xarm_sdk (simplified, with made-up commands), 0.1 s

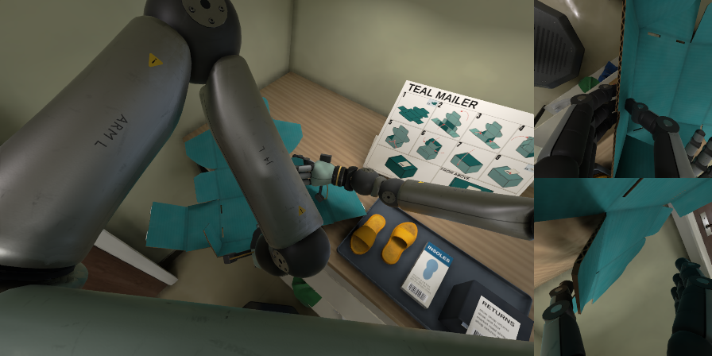R 579 -14 918, 30 94 -18, -84 35 42, 126, tips 0 -82 141, 23 79 144, 0 80 143, -23 80 143. L 324 38 897, 34 17 -92, 88 28 38, 0, tips 0 10 144, 23 -6 146, 0 -5 146, -23 -5 146. Base. Head 6 54. Camera 127 5 1480, 58 6 -82, 10 -99 0
right.set_servo_cartesian([578.5, -13.8, 918.4, 113.5, 62.6, -176.8])
right.set_gripper_position(850)
right.move_thumb(0.0, -81.6, 141.4)
right.move_index(23.0, 79.4, 143.6)
right.move_middle(0.0, 79.5, 143.4)
right.move_ring(-23.0, 79.9, 143.1)
left.set_servo_cartesian([324.2, 37.9, 896.6, 157.7, -3.1, 108.6])
left.set_gripper_position(0)
left.move_thumb(0.0, 10.2, 143.7)
left.move_index(23.0, -5.8, 145.7)
left.move_middle(0.0, -5.2, 145.8)
left.move_ring(-23.0, -4.6, 146.1)
base.move(0.0, 0.0, 0.0)
head.move(5.8, 54.5)

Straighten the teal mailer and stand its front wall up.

right.set_servo_cartesian([578.3, -13.8, 918.6, 113.6, 62.7, -176.7])
right.move_thumb(0.0, -81.2, 142.4)
right.move_index(23.0, 79.1, 143.3)
right.move_ring(-23.0, 79.6, 143.7)
left.set_servo_cartesian([324.0, 38.0, 896.7, 157.8, -3.1, 108.6])
left.move_thumb(0.0, -9.0, 133.6)
left.move_index(23.0, 3.7, 141.1)
left.move_middle(0.0, 5.2, 141.1)
left.move_ring(-23.0, 6.9, 140.5)
base.move(0.2, -0.1, 0.0)
head.move(5.6, 54.4)
